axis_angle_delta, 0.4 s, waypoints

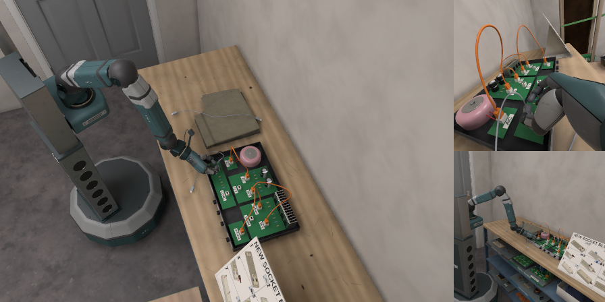R 334 -573 52, 74 -34 -58, -43 -90 -1, 1, tips 18 35 106, 19 58 107, 6 44 71. Base. Camera -188 -1208 1410, 37 41 -83, 74 -67 0

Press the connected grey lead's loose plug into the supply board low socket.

position: -0.8 0.4 0.0; rotation: 0.08 0.22 -0.97 0.5; gripper: 0.3; thumb: 0.0 -0.1 0.0; index: 0.0 0.2 0.0; middle: 0.0 0.0 0.2
base: 0.0 0.0 0.0
